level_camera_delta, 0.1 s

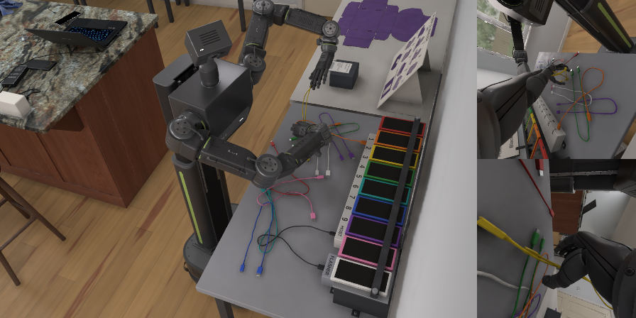R 127 1312 1407, 27 67 70, -93 0 36, 52, tips 13 10 104, 17 73 105, 3 75 105, -10 75 102, -23 75 92. L 231 1175 1565, 25 94 -24, 69 0 72, 25, tips 46 -87 63, 22 -121 82, 4 -129 86, -15 -121 82, -34 -103 72. Base. Camera 1370, -8 71 70, 99 11 0

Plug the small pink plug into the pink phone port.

R501501502500500500492t500504500i500495500m500495500r500495500l500496500 L500500500500500500501t499500500i500500500m500500500r500500500l500500500
